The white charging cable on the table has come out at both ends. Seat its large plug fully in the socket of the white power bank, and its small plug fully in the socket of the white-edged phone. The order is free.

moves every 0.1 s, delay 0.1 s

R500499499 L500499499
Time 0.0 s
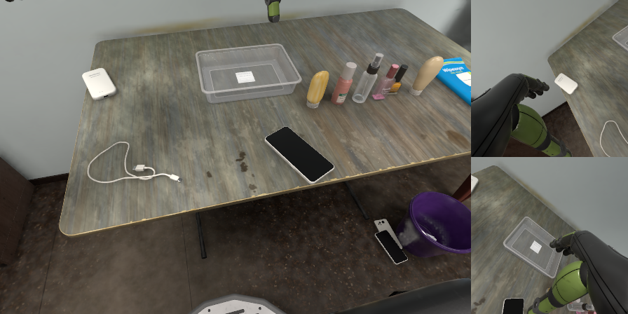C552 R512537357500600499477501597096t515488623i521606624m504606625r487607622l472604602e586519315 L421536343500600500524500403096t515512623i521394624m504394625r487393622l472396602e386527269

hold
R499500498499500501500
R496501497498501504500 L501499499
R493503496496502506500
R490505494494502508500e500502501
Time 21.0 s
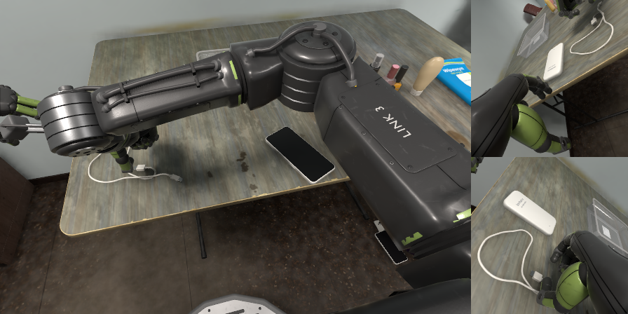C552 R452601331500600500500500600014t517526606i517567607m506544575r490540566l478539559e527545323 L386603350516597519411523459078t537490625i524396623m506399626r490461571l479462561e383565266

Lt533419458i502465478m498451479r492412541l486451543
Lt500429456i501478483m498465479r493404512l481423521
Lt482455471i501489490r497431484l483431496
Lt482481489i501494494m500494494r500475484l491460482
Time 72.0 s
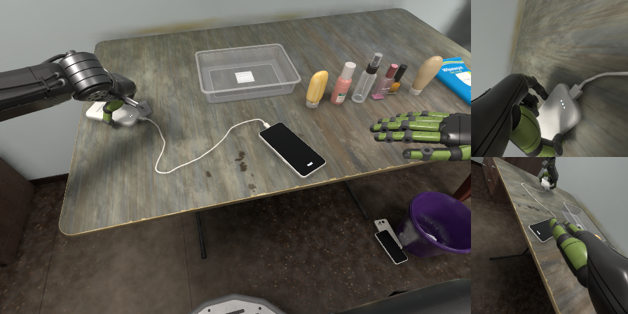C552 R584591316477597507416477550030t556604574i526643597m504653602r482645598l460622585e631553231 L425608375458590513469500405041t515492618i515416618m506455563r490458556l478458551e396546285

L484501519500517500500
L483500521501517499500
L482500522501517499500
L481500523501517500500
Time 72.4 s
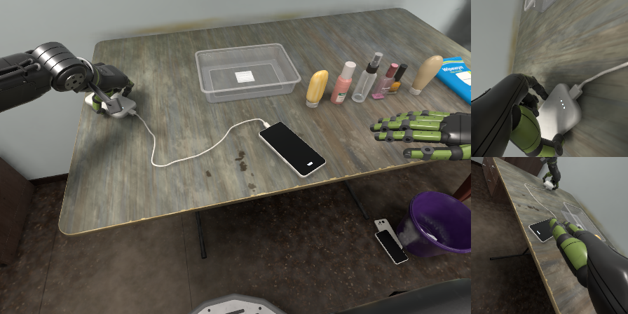C552 R584591316477597507416477550030t556604574i526643597m504653602r482645598l460622585e631553231 L419608383462590522449500414041t515492618i515416618m506455563r489458556l478458551e395547285

L482500525501517501500
L481499525501516501500
L484499522500513500500
L486499518501509500500
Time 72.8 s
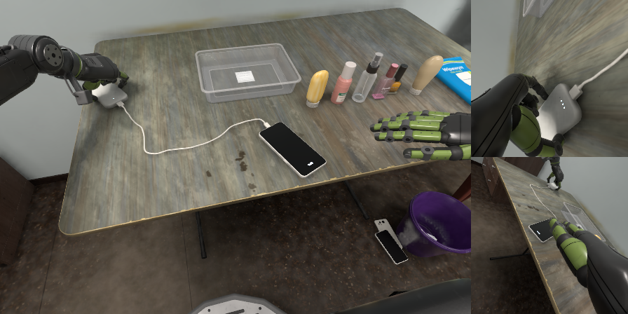C552 R584591316477597507416477550030t556604574i526643597m504653602r482645598l460622585e631553231 L411608394470590531428500431041t515492618i516416618m506455563r489458556l478458551e406556292

L491500511501506501500
hold
hold
hold
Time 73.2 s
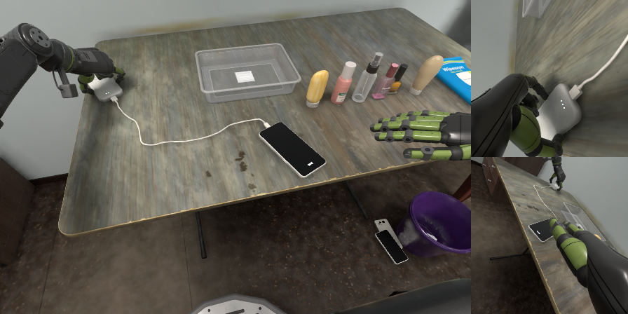C552 R584591316477597507416477550030t556604574i526643597m504653602r482645598l460622585e631553231 L409608398472590534423500436041t515492618i516416618m506455563r489458556l478458551e414557296

Lt502488499i500512498
hold
Lt501491500i500508499
Lt500497500i501502500
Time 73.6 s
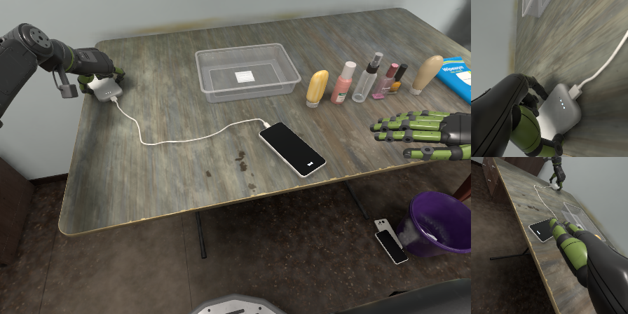C552 R584591316477597507416477550030t556604574i526643597m504653602r482645598l460622585e631553231 L409608398472590534423500436041t515492618i515416618m506455563r489458556l478458551e414557296

Lt500501502i501499502
Lt500503505i501498506
Lt498504506i500496507m500500501
Lt500512504i500488505m500501505r500502503l500500503
Lt500510502m500502507r500502506l501502505
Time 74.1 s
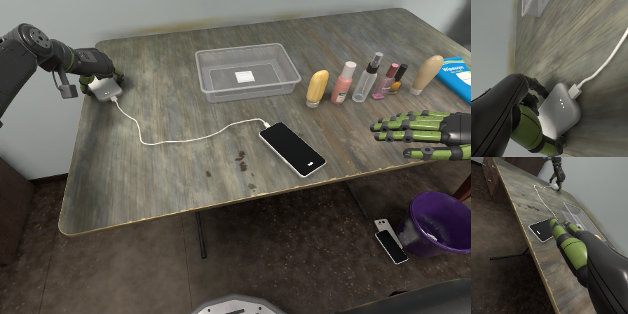C552 R584591316477597507416477550030t556604574i526643597m504653602r482645598l460622585e631553231 L408608398472590534423500436048t514496624i515411625m506455563r489458556l478458551e414557296

Lt502508501i500490500m500502508r500501505l501503506
Lt501503500i500498500m500500506r500500503l501502503
Lr500500502l500500502
Lm500499502r500500502l500500502
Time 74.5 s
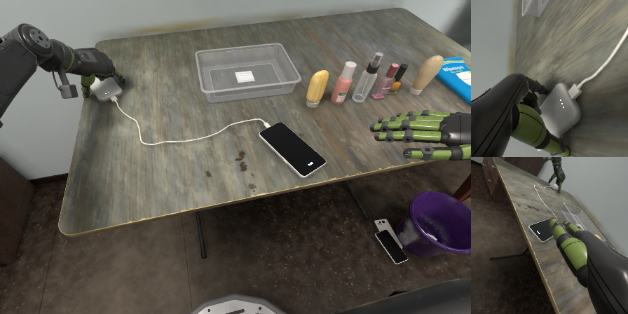C552 R584591316477597507416477550030t556604574i526643597m504653602r482645598l460622585e631553231 L408608398472590534423500436062t515505625i515400626m506456573r490459562l478460557e414558296

Ll501501502
Lm500500501r500500502l501501502
Lr500500502
hold
Lr500500501
hold
L499493499
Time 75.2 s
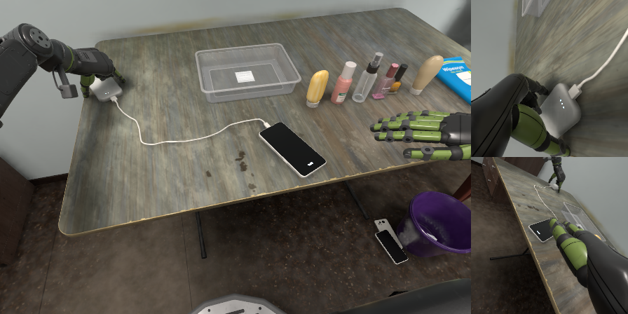C552 R584591316477597507416477550030t556604574i526643597m504653602r482645598l460622585e631553231 L408608398472590534423500436062t515506625i515401626m506456574r490460565l479461559e414557296

L499484498
L499478497
L501476495
L502473490
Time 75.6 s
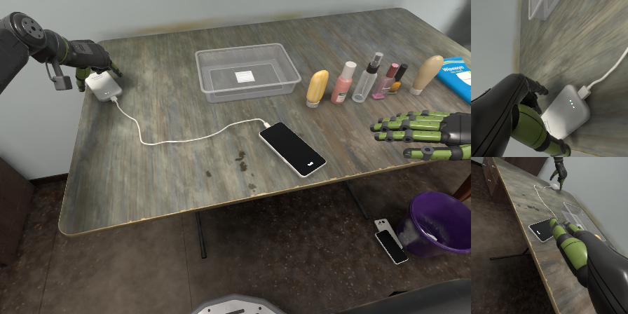C552 R584591316477597507416477550030t556604574i526643597m504653602r482645598l460622585e631553231 L409600397471590534423500436062t515506625i515401626m506456574r490460565l479461560e409554294

Re500500500 L503470483e471480483
L504468478e469478478
L505467474e471478477
L505467473e476478479
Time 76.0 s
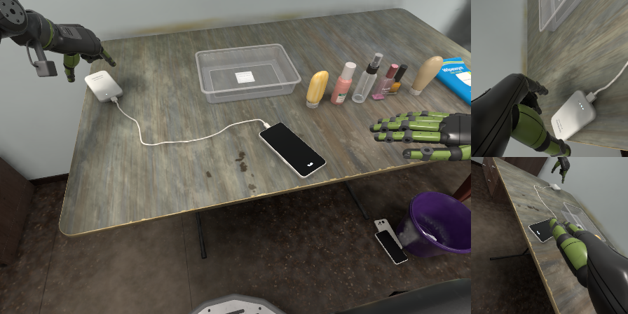C552 R584591316477597507416477550030t556604574i526643597m504653602r482645598l460622585e631554231 L411588389471589534423500436062t515506625i515401626m506456574r490460565l479461560e397545285

L505466474e480480479
L504475481
L501488491
hold
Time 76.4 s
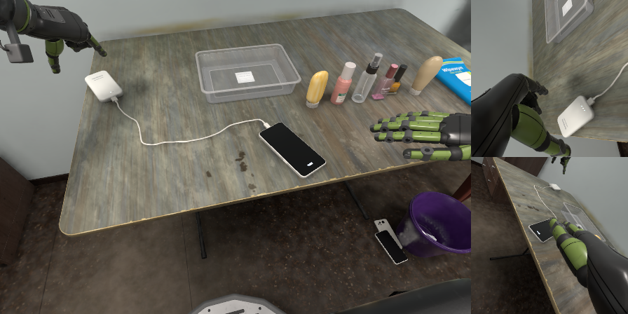C552 R584591316477597507416477550030t556604574i526643597m504653602r482645598l460622585e631554231 L413577381471589534423500436062t515506625i515401626m506456574r490460565l479461560e391539279

L499500500
hold
hold
hold
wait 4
